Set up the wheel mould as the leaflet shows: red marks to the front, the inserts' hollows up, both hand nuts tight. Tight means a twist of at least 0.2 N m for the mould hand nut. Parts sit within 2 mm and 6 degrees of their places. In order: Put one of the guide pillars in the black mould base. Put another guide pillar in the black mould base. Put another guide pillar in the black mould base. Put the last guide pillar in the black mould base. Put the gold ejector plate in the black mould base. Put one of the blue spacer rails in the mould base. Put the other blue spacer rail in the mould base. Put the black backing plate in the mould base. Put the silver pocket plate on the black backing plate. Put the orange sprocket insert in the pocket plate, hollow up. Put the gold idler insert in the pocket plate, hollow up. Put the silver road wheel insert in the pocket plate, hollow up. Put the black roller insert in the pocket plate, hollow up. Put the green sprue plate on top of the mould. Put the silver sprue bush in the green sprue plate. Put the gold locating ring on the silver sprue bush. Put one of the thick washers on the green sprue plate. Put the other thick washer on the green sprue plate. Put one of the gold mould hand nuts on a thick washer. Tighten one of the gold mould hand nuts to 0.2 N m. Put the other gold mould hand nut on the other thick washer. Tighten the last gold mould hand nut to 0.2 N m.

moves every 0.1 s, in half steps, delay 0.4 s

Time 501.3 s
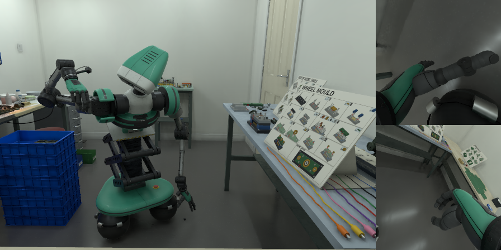C516 R382562530501600499573499432024t515527625i523566626m506567625r490540566l479539559e309558593 L495760641456586525412453505096t623496533i525366607m504350605r478357600l453387593e493633675

R500456500e490446502 L497456499e482456495
R500458500e490448502 L498458501e482456495
R500460500e490448502 L500462500e483458490
R500460500e490450502 L498460501e485458491
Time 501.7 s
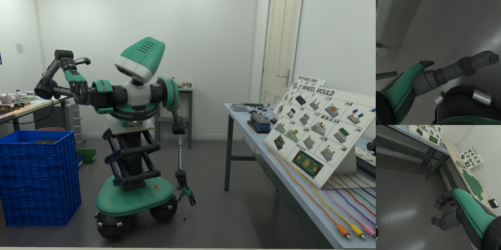C516 R382551531501600499573499432024t515527625i523566626m506567625r490540566l479539559e307545592 L495749640456586525412454505096t623496533i525366607m504350605r478357600l453387593e488623676

R500460500e490450502 L500460500e487456490
R500458500e490448502 L500458500e486456493
R500458500e492450501 L500458500e488456492
R500460500e492452501 L498460501e487456490
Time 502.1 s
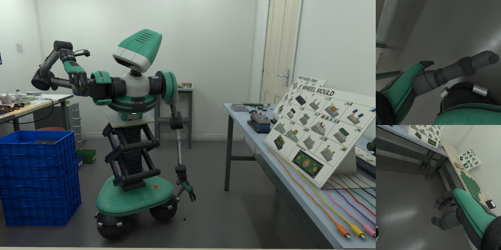C516 R381542531501600499573499432024t515527625i523566626m506567625r490540566l479539559e304533592 L495740640456586525412454505096t623496533i525366607m504350605r478357600l453387593e485614674

R500462500e492452501 L498462501e488456488
R500460500e493450499 L498458501e490456492
R502460499e493450499 L500458500e489456490
R502460499e494452501 L501462502e489456485
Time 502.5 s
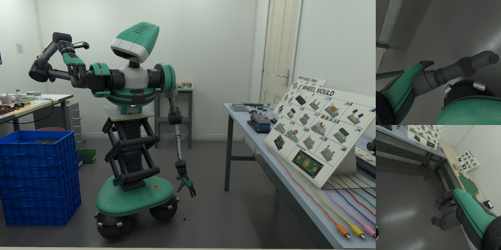C516 R382533531501600499573499432024t515527625i523566626m506567625r490540566l479539559e303522592 L495731640456586525412454505096t623496533i525366607m504350605r478357600l453387593e482604672

R500460500e494452501 L498460501e491456489
R500458500e495452498 L496456502e490456493
R500458500e495452498 L497456503501500502500e490454493
R500458500e495452498 L499458503e491456489
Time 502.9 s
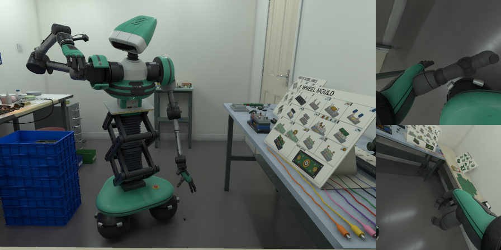C516 R382524530501600499573499432024t515527625i523566626m506567625r490540566l479539559e301511592 L495723641456586525411454505096t623496533i525366607m504350605r478357600l453387593e480595670

R502460499e495452498 L498460501e492456486
R502462499e495454498 L498462501e493456484
R500460500e497454497 L498460501e493456485
R499458498e497454497 L499458503e493454490
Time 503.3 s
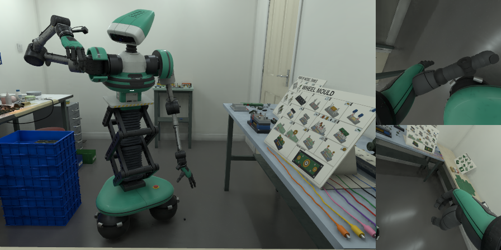C516 R382515530501600499573499432024t515527625i523566626m506567625r490540566l479539559e300501591 L495713641456586525412453505096t623496533i525366607m504350605r478357600l453387593e478585668

R502458499500500500500e497452497 L499458503e494454487
R502460499e497452497 L499460503e494454483
R502462499e497454499 L500460500e492454477
R501468497500500500500e496454502 L499462498e496450462
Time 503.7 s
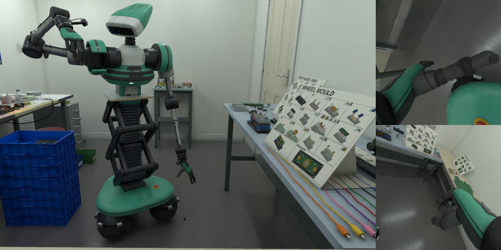C516 R382507530501600499573499432024t515527625i523566626m506567625r490540566l479539559e299491590 L495705641456586525412453505096t623496533i525366607m504350605r478357600l453387593e476575666

R499476498e495456504 L498468495e510440410
R500484500e498470505 L502478495e513456426
R501492497e501484502 L505488496e505482476
R502496499500500500500 Le502500499
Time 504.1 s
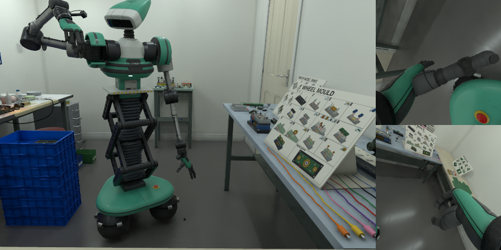C516 R382499530501600500573499432024t515527625i523566626m506567625r490540566l479539559e298481590 L495696641456586525412453504096t623496533i525366607m504349605r478357600l453387593e475565660

Le501500497
Le499500498
Le500500500
Le500498500
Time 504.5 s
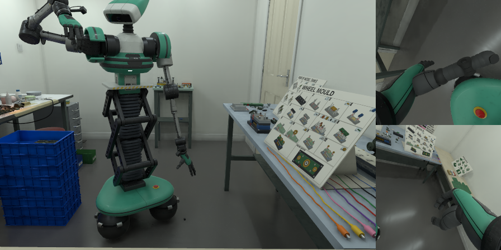C516 R382496529500600500573500432024t515527625i523566626m506567625r490540566l479539559e298476591 L495693641456586525412453504096t623496533i525366607m504349605r478357600l453387593e477559651

Le500498500
R500500500
Le496508530
L503492501
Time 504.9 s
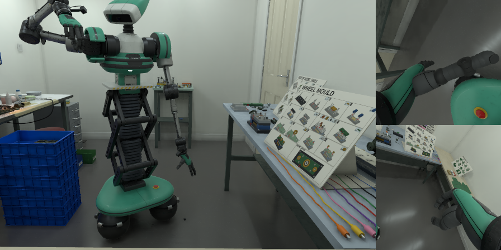C516 R382496530500600500573500432024t515527625i523566626m506567625r490540566l479539559e298476591 L495693641456586525412453504096t623496533i525366607m504349605r478357600l453387593e477559651

L503478501
L504468500
L504460500
R500498500 L506452499
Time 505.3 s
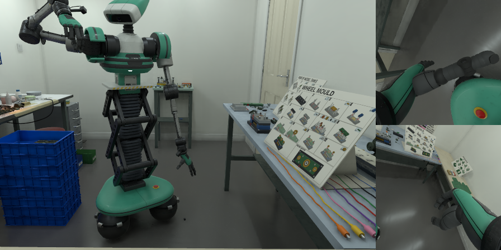C516 R382496529501600500573500432024t515527625i523566626m506567625r490540566l479539559e298477591 L495693641456586526412453504096t623496533i525366607m504349605r478357600l453387593e476561658

L511444500
L515436500
L518428501
L522422501
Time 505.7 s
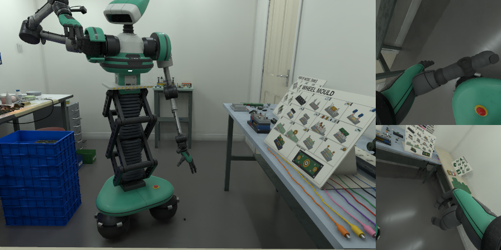C516 R382496530501600500573500432024t515527625i523566626m506567625r490540566l479539559e298476591 L496685641456586526412454504096t623496533i525366607m504349605r478357600l453387593e475562677

L526418499
L529416500
L530416499
L532416499
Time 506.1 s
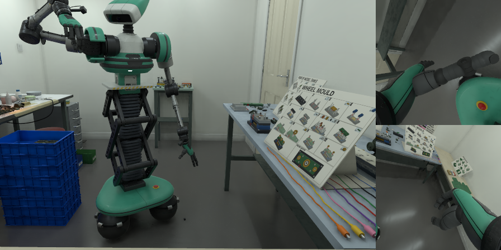C516 R382496530501600500573500432024t515527625i523566626m506567625r490540566l479539559e298477591 L499670641456586526411454505096t623496533i525366607m504349605r478357600l453387593e476559690

L534418498
L537418499
L537418499
L537418499
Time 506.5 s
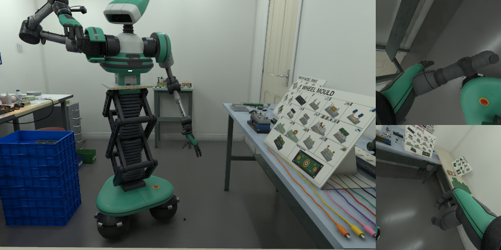C516 R382496530501600500573500432024t515527625i523566626m506567625r490540566l479539559e298477591 L504652641456586525411454505096t623496533i525366607m504349605r478357600l453387593e480554700

L534418498500498500500
L536418497
L534418498
L534418498
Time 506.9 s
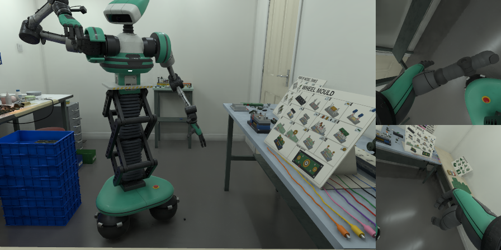C516 R382496530501600500573500432024t515527625i523566626m506567625r490540566l479539559e298477591 L512634640456586526411454505096t623496533i525366607m504349605r478357600l453387593e485550705

L531418497499500503500
L530416498
L527414497
L525414497
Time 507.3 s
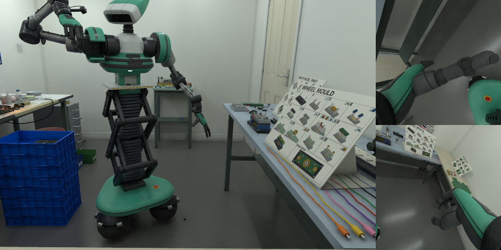C516 R382496530501600500573500432024t515527625i523566626m506567625r490540566l479539559e298477591 L519617640457587525411454505096t623496533i525366607m504349605r478357600l453387593e489546708

L523414496
L521414497e535480495
L525416497e555458501
L534420498e569434506
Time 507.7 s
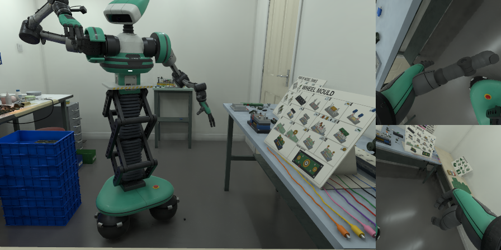C516 R382496530501600500573500432024t515527625i523566626m506567625r490540566l479539559e298477591 L525598639456586525411454505096t623496533i525366607m504349605r478357600l453387593e494543708

L549428496e574420504
L563438494e571412501
L574454493e564414496
L581466494e549432487
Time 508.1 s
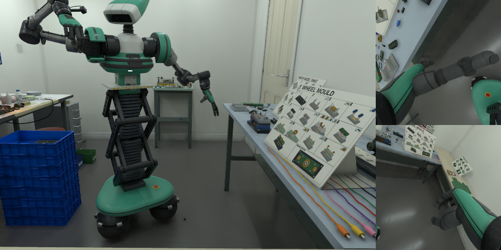C516 R382496530501600500573500432024t515527625i523566626m506567625r490540566l479539559e298477591 L530580639456586525411454505096t623496533i525366607m504349605r478357600l453387593e505535709

L584482493
L586492492
L587504494
L587514494
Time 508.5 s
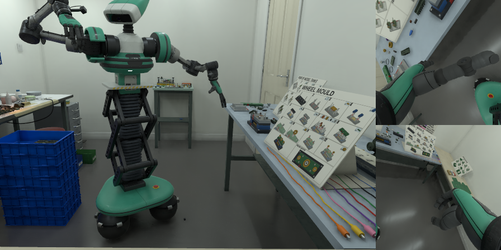C516 R382496530500600500573500432024t515527625i523566626m506567625r490540566l479539559e298477591 L544569637456586526412453505096t623496533i525366607m504349605r478357600l453387593e518517707

L580520493
L569524493
L558528494
L550530495
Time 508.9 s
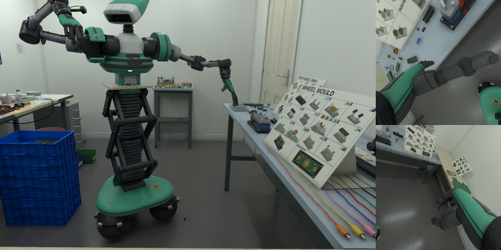C516 R382496530501600500573499432024t515527625i523566626m506567625r490540566l479539559e298476591 L562568636455586526412453504096t623496533i525366607m504349605r478357600l453387593e524515699

L540530495
L529528496
L520524495
L514518498
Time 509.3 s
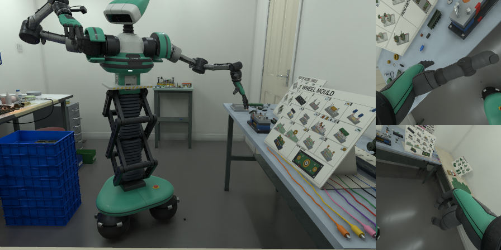C516 R382496530501600500573499432024t515527625i523566626m506567625r490540566l479539559e298476591 L577573634455586525412453504096t623496533i525366607m504349605r478357600l453387593e525520689

L508512499
hold
hold
hold
